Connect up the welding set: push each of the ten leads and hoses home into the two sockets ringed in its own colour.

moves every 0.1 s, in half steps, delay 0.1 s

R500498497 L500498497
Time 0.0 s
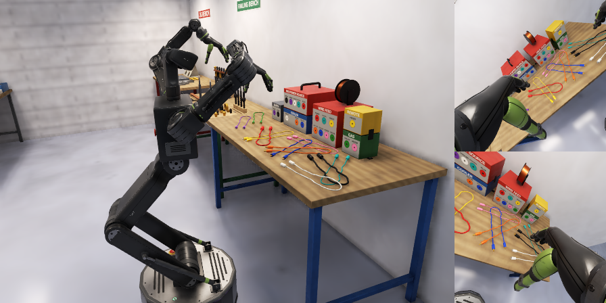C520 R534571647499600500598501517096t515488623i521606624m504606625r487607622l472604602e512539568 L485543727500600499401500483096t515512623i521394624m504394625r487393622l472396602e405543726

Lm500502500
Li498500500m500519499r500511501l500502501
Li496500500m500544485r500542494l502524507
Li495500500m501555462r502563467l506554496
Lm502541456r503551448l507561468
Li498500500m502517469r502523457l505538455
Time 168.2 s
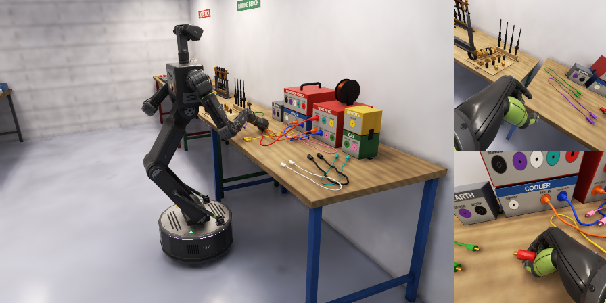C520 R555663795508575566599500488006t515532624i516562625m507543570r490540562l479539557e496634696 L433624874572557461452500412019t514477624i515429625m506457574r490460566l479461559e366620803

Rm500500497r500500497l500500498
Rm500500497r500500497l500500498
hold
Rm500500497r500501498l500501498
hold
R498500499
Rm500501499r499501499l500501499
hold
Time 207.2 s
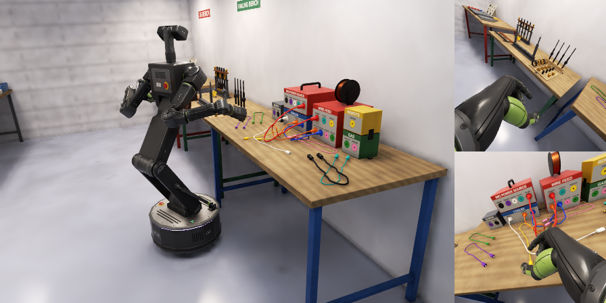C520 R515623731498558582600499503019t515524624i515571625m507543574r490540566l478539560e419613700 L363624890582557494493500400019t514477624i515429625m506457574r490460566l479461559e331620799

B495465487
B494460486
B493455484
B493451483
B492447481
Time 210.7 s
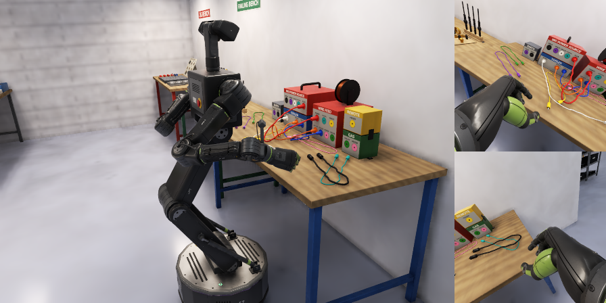C520 R555623548529557576593499465019t515524624i515571625m507543574r490540566l478539560e454613556 L477624754573557463455500411019t514477624i515429625m506457574r490460566l479461559e412620682

L532492514500500503500
L560486527502502504500
L586482539504502505500
L603478546504502508500
L610476546506502509500
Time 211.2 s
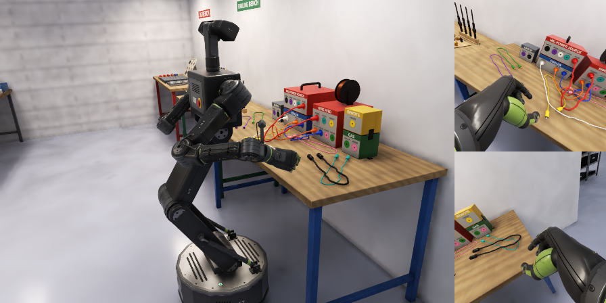C520 R555623548529557576593499464019t515524624i515571625m507543574r490540566l478539560e454613556 L491621760570560463453500412019t514477624i515429625m506457574r490460566l479461559e412621693

L615472540506504509500
L618472532505510506500
L615470516505518506500
L615470496504528505500
L606472471504538505500
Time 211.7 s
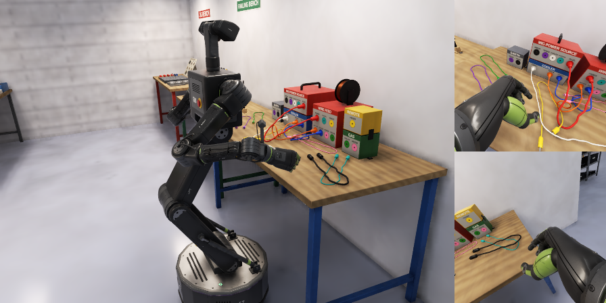C520 R555623548529557576593499465019t515524624i515571625m507543574r490540566l478539560e454613556 L522614768561567458443500418019t514477624i515429625m506457574r490460566l479461559e422618727

L597472452503542502500
L590476435503542502500
L585480421503538502500
L580486412502532501500
L576490404502526501500
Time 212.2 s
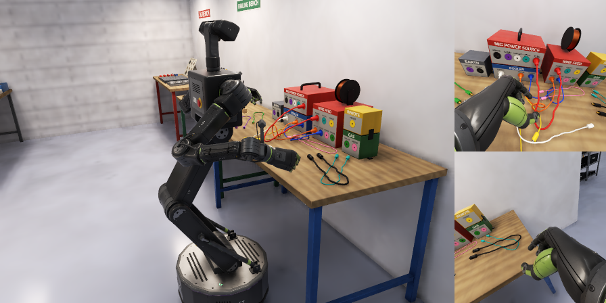C520 R555623548530558576593499464019t515524624i515571625m507543574r490540566l478539560e454613556 L546609752540570441417500444019t514477624i515429625m506457574r490460566l479461560e437607751

L571494401503522500500e565480536
L566498397503518500500e576502521
L564504393502514501500e587524507
L562512392502510501500
L556528390503506500500
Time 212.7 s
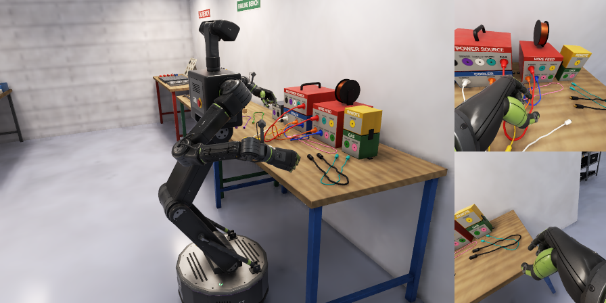C520 R555623548529558576593499464019t515524624i515571625m507543574r490540566l478539560e454613556 L563609725528572436409500459019t514477624i515429625m506457574r490460566l479461559e456604759

L544544393
L531562401502496501500
L519576410502492501500
L511588418503488500500
L505594426503486500500
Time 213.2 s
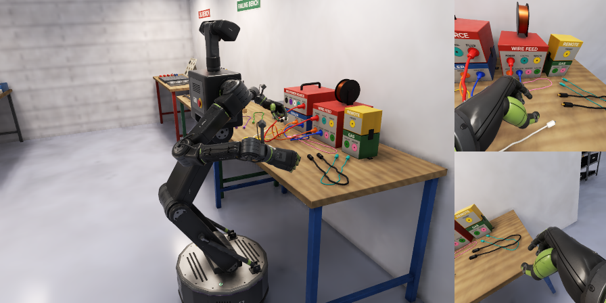C520 R556623548529557576593499464019t515524624i515571625m507543574r490540566l478539560e454613556 L573625698529573438410500457019t514477624i515429625m506457574r490460566l479461560e473620748

L504596434502486501500
L506596442502488501500
L507588460
L507574480503496500500
L506552492
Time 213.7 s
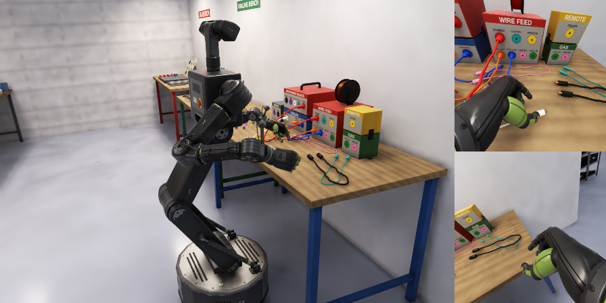C520 R555623548529557576593499464019t515524624i515571625m507543574r490540566l478539560e454613556 L574649683534574442414500449019t514477624i515429625m506457574r490460566l479461560e469635729

L505530496500500500500
L503514500
hold
hold
L500498503
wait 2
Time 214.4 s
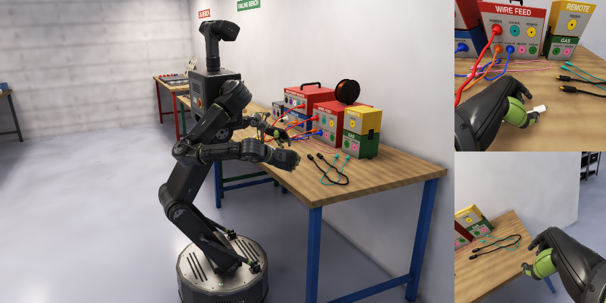C520 R555623548529557576593499464019t515524624i515571625m507543574r490540566l478539560e454613556 L575655682534574443414500449019t514477624i515429625m506457574r490460566l479461560e468637725

hold
L502498504
hold
L500500503
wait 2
L503502500t501496500i501503500
L504504498t502485497i502514497m500499498r500500498l500500498
